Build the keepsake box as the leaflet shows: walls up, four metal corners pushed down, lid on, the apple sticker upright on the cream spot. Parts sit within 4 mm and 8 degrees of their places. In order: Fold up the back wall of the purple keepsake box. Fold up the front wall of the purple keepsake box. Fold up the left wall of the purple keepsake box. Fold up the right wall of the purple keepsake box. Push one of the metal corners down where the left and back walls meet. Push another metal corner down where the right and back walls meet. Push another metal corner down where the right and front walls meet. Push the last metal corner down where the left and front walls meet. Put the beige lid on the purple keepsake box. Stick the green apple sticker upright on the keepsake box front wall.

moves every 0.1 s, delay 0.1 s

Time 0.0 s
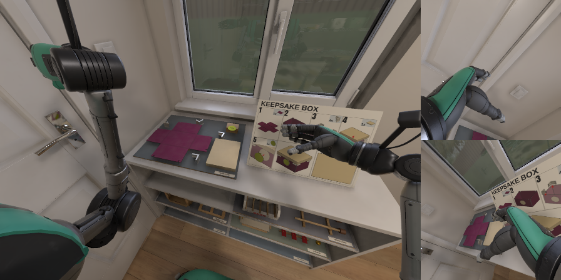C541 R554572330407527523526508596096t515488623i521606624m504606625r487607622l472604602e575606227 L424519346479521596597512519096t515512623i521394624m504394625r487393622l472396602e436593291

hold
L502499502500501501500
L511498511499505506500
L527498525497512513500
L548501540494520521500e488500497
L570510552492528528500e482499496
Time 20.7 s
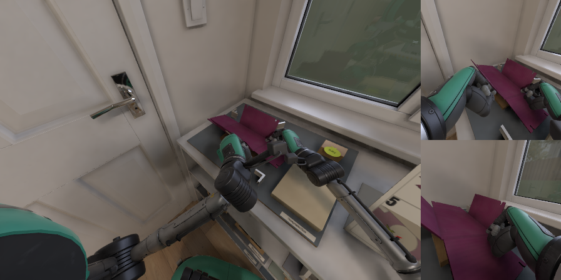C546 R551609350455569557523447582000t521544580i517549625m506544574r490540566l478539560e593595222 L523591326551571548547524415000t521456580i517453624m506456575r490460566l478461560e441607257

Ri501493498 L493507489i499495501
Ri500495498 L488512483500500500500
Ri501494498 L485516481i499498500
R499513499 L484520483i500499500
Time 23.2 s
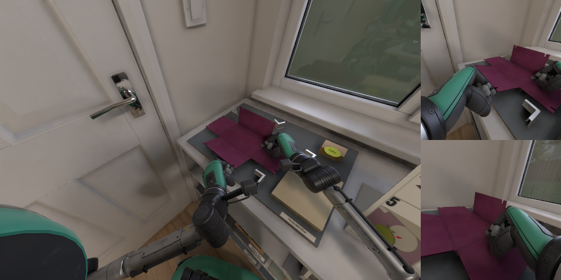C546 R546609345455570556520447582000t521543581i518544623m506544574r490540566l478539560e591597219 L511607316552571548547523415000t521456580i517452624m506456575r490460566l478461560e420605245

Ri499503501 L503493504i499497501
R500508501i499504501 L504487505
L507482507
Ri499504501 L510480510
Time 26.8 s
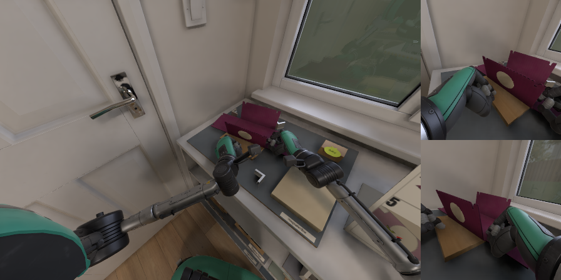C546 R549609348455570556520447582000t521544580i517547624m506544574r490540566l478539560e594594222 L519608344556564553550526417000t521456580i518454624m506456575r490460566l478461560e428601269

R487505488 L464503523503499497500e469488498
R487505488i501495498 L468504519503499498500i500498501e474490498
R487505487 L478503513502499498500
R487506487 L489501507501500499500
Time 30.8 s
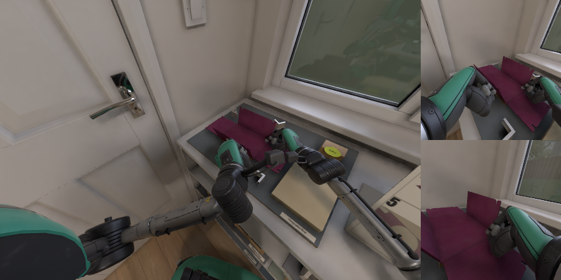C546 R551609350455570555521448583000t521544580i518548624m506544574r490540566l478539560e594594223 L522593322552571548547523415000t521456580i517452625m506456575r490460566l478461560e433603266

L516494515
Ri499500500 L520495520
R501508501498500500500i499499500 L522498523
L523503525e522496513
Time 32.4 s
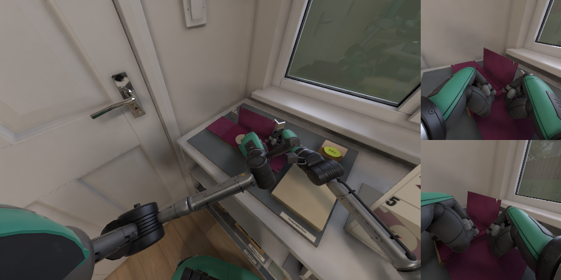C546 R551609350454569556522448583000t521544580i517549625m506544574r490540566l478539560e593595223 L543607343552570548547523415000t521456580i517453624m506456575r490460566l478461560e451601274

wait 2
L500504501
L500505501
Li499498501
L500503501
L497490499
L493475494
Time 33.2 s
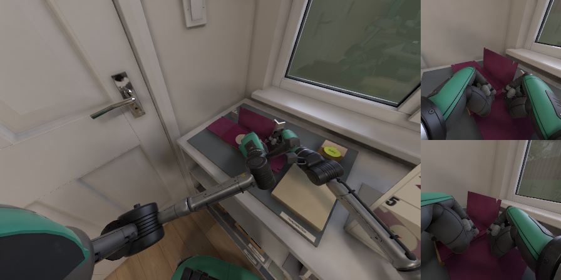C546 R551609350454569556522448583000t521544580i517549625m506544574r490540566l478539560e593595223 L543607343553570548547524415000t521456580i517452624m506456575r490460566l478461560e451601274

L486465487e493499503
L480466480e489500501
L478474477e485502497
L478482478e485503494
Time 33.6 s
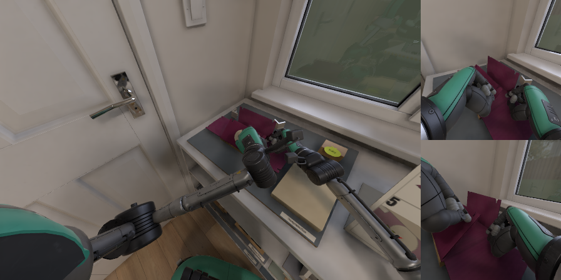C546 R551609350454569556522448583000t521544580i517548625m506544574r490540566l478539560e593595223 L538595338552571548547523415000t521456580i517452625m506456575r490460566l478461560e448601274

L483489482i500499500
L486490487
L490483493
R500505500 L489477501499499501500i500498501
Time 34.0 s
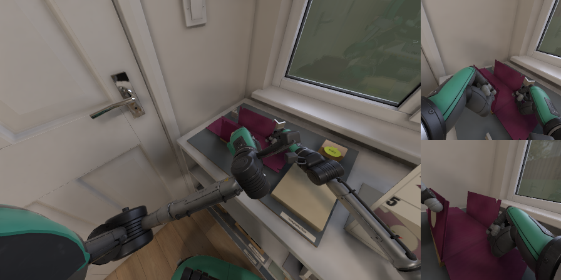C546 R551609350454569556522448583000t521544580i517548625m506544574r490540566l478539560e593595223 L530589330552571548547523415000t521456580i517454624m506456575r490460566l478461560e443602272

R500490499i500498499 L485481520497499500500i500498501
R500472500 L478491539495500500500e490491514
R499452500 L474498551494500500500e485489516
R494446500499498498500e514484515 L472500552494500500500e486489516
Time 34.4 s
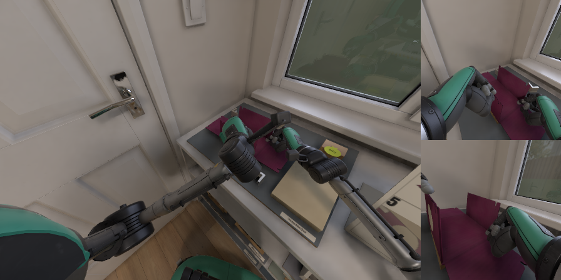C546 R551605350455570555522449583000t521544580i518545623m506544574r490540566l478539560e594594223 L524583337552572545547520414000t521456580i518452625m506456575r490460566l478461560e442600275

R481459498495495494500e512483522 L473502551494500500500e489490515
R470479497491492490500 L473503551494500500500e490489515
R470510497491493490500 L474506551494500500500e492488515
R479532498494495493500 L473510551494499500500e493488514
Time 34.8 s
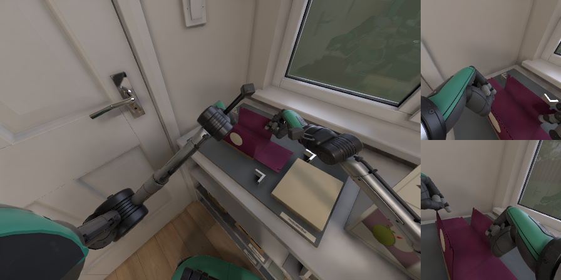C546 R545589349457576548514453587000t521543580i518545623m506544574r490540566l478539560e598588231 L514584357552576539547513413000t521456580i518452625m506456575r490460566l478461560e437596281

R489543498497497496500 L475517549494499500500
R496536499 L476522547494499500500
R500522500 L478530543494500500500
L479534539495500500500
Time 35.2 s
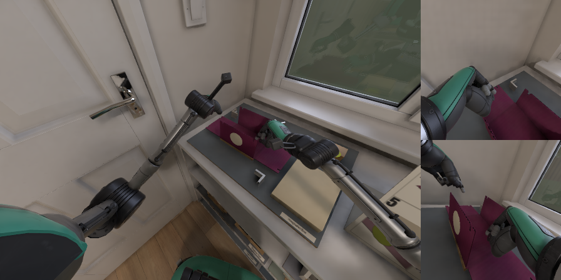C546 R539603348461582542506457590000t521543580i518545623m506544574r490540566l478539560e595590232 L504590377551580532547505412000t521456580i518452625m506456575r490460566l478461560e435592286

R500500500 L483535531496500500500
L488531522497499501500
L494520512
hold
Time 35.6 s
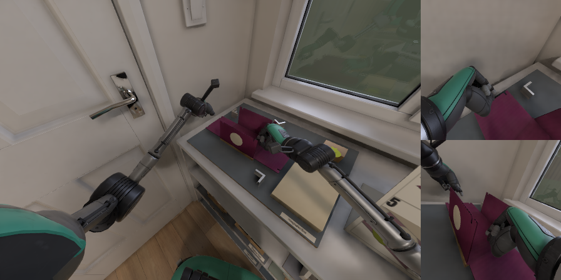C546 R539605348461582542506457590000t521543580i518545623m506544574r490540566l478539560e595591231 L497603389551582527547499412000t521456580i518452625m506456575r490460566l478461560e435590289

L500502500500500500500
hold
hold
R501505500500500501500 L501508500
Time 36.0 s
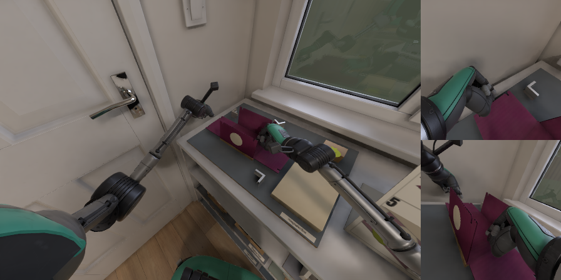C546 R539605348461582542506457590000t521543580i518545623m506544574r490540566l478539560e595591231 L497606391551582526547499412000t521456580i518452625m506456575r490460566l478461560e436590289

R501510500 L502516500
R501513499 L503521500500500501500
R500511500500501500500 L503519500
R500507500 L504512497e499502498
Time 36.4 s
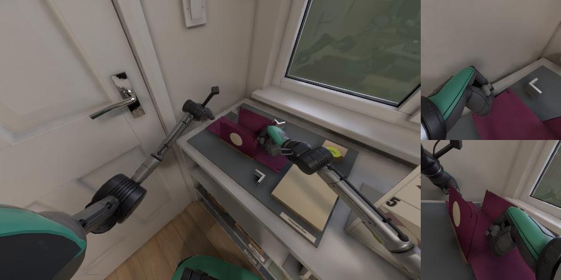C546 R540608348460582542506457590000t521543580i518544623m506544574r490540566l478539560e594592230 L497611391551582526547499412000t521456580i518452625m506456575r490460566l478461560e436591288

L505505495
L505500496
L504498497
Ri500502501 L504492498i500503499
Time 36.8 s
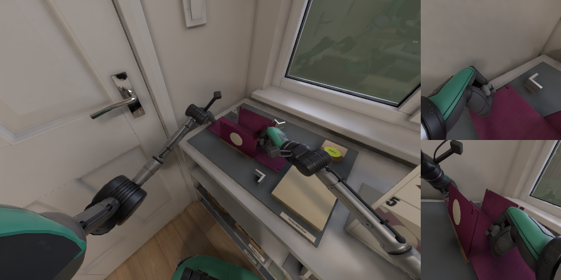C546 R540609349460581543507456590000t521543581i518544623m506544574r490540566l478539560e594592230 L499613390550582527548500412000t521456580i517449625m506456575r490460566l478461560e436591288

Ri500503501 L504484498i500505498
Ri499505502 L504479497
L505479496
L507477494i501507498
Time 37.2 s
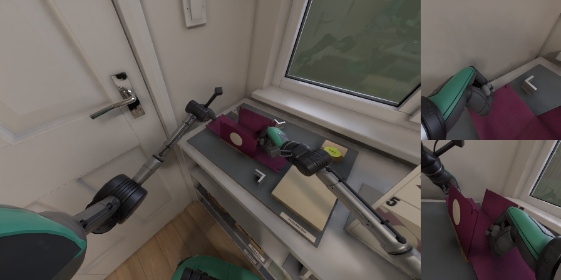C546 R540609349460581543507456590000t521543580i518545623m506544574r490540566l478539560e594592230 L500608389550582527548500412000t521456580i517450625m506456575r490460566l478461560e437591288

Ri499506502 L511474491499501500500
Ri499506502 L516473486498501503500
Ri499506502 L521475482496502506500i501506498
L526478478493502509500
